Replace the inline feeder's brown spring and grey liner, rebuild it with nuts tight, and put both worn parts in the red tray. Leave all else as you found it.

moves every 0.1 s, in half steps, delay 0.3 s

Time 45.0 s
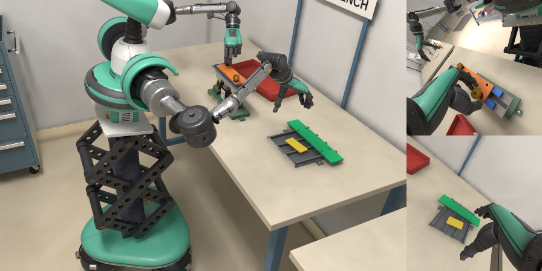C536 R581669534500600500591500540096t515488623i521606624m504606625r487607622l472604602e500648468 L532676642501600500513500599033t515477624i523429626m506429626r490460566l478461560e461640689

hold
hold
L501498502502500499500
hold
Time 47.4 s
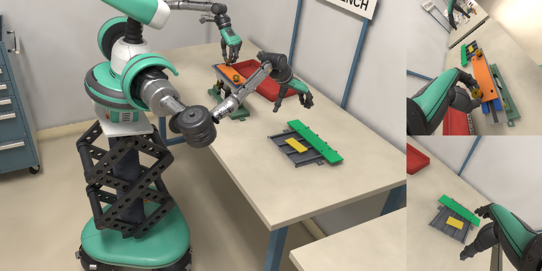C536 R581669534500600500591500540096t515488623i521606624m504606625r487607622l472604602e500648468 L533675642499600501435499576020t514472624i524437626m506437625r490460559l479460553e444634697

L499500498502396499500
L499498498502394499500e541446460
L500498500502394499500i498508498m500506498r499499499
L500498500502394499500e566450435
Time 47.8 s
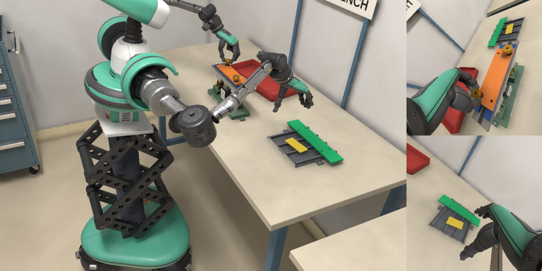C536 R581669534500600500591500540096t515488623i521606624m504606625r487607622l472604602e500648468 L532675642499600500401499515020t514471624i524436626m506436625r490459557l478459552e440624696

L500498500503394501500
L499498498503394501500e574468422
L499498498503394501500
L499498498503394501500
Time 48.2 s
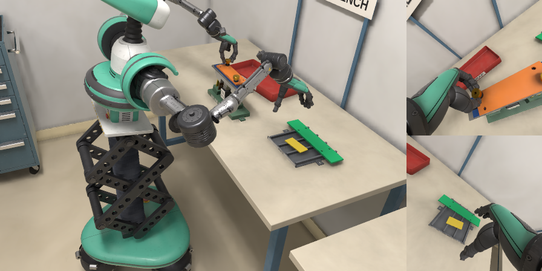C536 R581669534500600500591500540096t515488623i521606624m504606625r487607622l472604602e500647468 L532675642500600499417499445020t515471624i524436626m506436625r490458556l478459551e450614687

L499500498501394502500e558490421
L499498498501406502500e544488428
L499498498503428501500
L500498500501456502500
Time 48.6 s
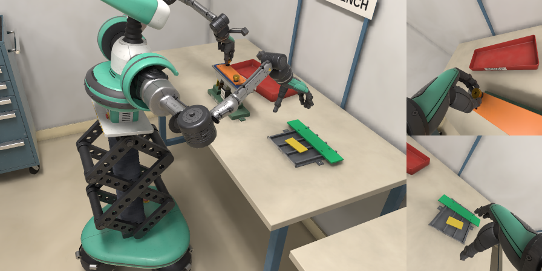C536 R581669534500600500591500540096t515488623i521606624m504606625r487607622l472604602e500648468 L532675642501600499477499403020t515471624i524436626m506437625r490458556l478459551e463611673

L500498500501480502500
Lt503492498i499507498m500503499
hold
hold
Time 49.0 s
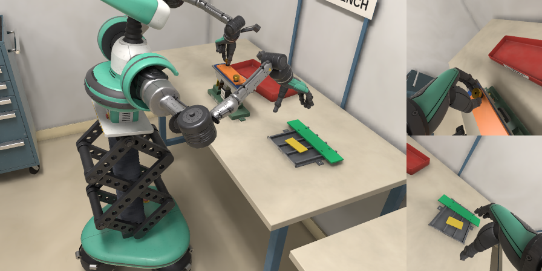C536 R581669534500600500591500540096t515488623i521606624m504606625r487607622l472604602e500648468 L532675641500600500529500404020t515471624i524436626m506437625r490458556l478459551e471610663

L500500500499508498500t501495499i499503499m500502499
L500500500499522498500t500499500i499500500m500501500
L498498501500554500500t500501500i500499500m500499500e473484525
L500500500500586500500t500502500i500499500m500498500
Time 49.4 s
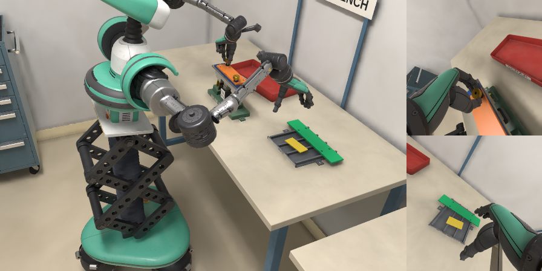C536 R581669534500600500591500540096t515488623i521606624m504606625r487607622l472604602e500648468 L532675642500600500531500405021t516472625i524436626m506437625r490458556l478459551e471610662

L500500500500604500500t499502500i500498500m500497500e443486559
L498500501500608500500t499503500i500497500m500497500
L498498501500608500500t500504500i500494500m500494500r500500503l500501502e431508572
L498498501500608500500t500503500m500496500r500501504l501502505
